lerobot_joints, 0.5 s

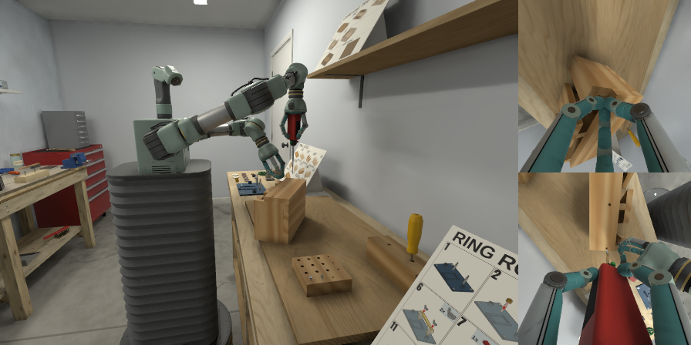R joints 115 18 -88 65 -128 142 53, 559 -130 376, -1 -3 -100, -52 86 -2, 34, tips 0 -18 144, 26 15 144, -26 10 145. L joints 94 10 -87 107 -140 91 95, 505 -102 203, 42 -32 -85, 87 43 26, 0, tips 0 8 147, 7 -4 147, -6 -4 147. Torso joints 404. Base. Camera 221 -1138 462, 18 96 -22, 98 -18 -1
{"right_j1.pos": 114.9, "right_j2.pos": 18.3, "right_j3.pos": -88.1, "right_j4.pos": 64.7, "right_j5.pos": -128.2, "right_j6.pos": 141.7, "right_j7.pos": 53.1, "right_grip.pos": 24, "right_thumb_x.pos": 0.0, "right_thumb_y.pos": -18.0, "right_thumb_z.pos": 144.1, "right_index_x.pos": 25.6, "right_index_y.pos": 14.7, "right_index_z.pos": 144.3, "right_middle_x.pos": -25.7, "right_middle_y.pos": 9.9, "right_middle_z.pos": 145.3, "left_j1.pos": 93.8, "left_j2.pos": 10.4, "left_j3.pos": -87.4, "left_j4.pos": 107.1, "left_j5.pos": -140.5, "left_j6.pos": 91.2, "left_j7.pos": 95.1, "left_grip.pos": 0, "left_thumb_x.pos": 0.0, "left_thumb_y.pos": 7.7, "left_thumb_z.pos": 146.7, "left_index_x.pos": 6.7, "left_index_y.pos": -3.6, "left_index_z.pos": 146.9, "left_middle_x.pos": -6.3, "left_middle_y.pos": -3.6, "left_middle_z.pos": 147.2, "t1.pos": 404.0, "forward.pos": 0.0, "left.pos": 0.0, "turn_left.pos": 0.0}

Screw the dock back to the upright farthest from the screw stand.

{"right_j1.pos": 115.0, "right_j2.pos": 18.4, "right_j3.pos": -88.2, "right_j4.pos": 64.5, "right_j5.pos": -128.1, "right_j6.pos": 141.7, "right_j7.pos": 52.8, "right_grip.pos": 13, "right_thumb_x.pos": -3.0, "right_thumb_y.pos": 15.0, "right_thumb_z.pos": 120.1, "right_index_x.pos": -9.4, "right_index_y.pos": -3.4, "right_index_z.pos": 123.3, "right_middle_x.pos": 24.3, "right_middle_y.pos": -12.1, "right_middle_z.pos": 91.3, "left_j1.pos": 93.8, "left_j2.pos": 10.2, "left_j3.pos": -87.4, "left_j4.pos": 107.0, "left_j5.pos": -140.5, "left_j6.pos": 91.2, "left_j7.pos": 95.1, "left_grip.pos": 0, "left_thumb_x.pos": 0.0, "left_thumb_y.pos": 3.9, "left_thumb_z.pos": 145.1, "left_index_x.pos": 2.5, "left_index_y.pos": -0.6, "left_index_z.pos": 144.3, "left_middle_x.pos": -0.8, "left_middle_y.pos": -0.7, "left_middle_z.pos": 144.4, "t1.pos": 404.0, "forward.pos": 0.0, "left.pos": 0.2, "turn_left.pos": 0.0}
